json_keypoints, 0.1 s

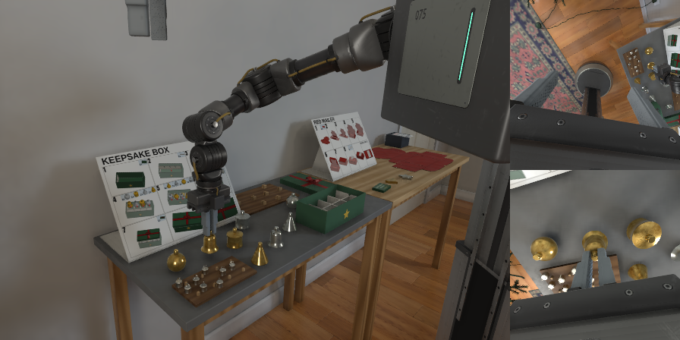R 522 -295 84, 0 0 -100, -77 -64 0, 11. L 572 117 573, 1 0 -100, 0 -100 0, 110. Base. Camera 485 585 546, -9 -95 -31, -100 9 3
{"right": {"points": [521.6, -294.7, 204.5, 533.3, -285.0, 84.5, 509.9, -304.5, 84.5]}, "left": {"points": [571.1, 116.9, 693.1, 571.6, 51.8, 573.1, 571.8, 181.8, 573.1]}, "base": [0.0, 0.0, 0.000]}

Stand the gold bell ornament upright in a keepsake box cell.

{"right": {"points": [502.7, -307.4, 252.0, 510.3, -301.0, 132.0, 494.9, -313.7, 132.0]}, "left": {"points": [570.4, 116.5, 693.3, 571.1, 51.6, 573.3, 571.3, 181.6, 573.4]}, "base": [0.1, 0.0, 0.000]}
